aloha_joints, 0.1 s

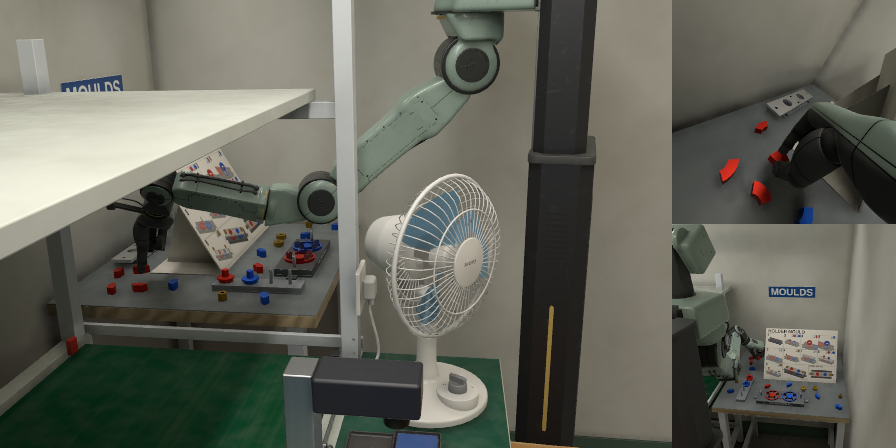R joints -22 43 60 -37 -85 81, 808 159 851, 20 7 -98, 52 -85 5, 2, tips 20 41 148, 21 72 149, 8 53 81, -13 49 72. Torso joints 581. Base. Camera -149 1437 1371, 33 -90 -27, -94 -33 -3
[-0.377, 0.754, 1.046, -0.647, -1.477, 1.415, 0.02, 0.020, 0.041, 0.148, 0.021, 0.072, 0.149, 0.008, 0.053, 0.081, -0.013, 0.049, 0.072, 0.581, 0.000, 0.000, 0.000]

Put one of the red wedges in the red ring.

[-0.414, 0.669, 1.245, -0.673, -1.626, 1.396, 0.00, 0.021, 0.049, 0.146, 0.022, 0.064, 0.147, 0.008, 0.052, 0.078, -0.013, 0.050, 0.071, 0.581, 0.000, 0.000, 0.000]
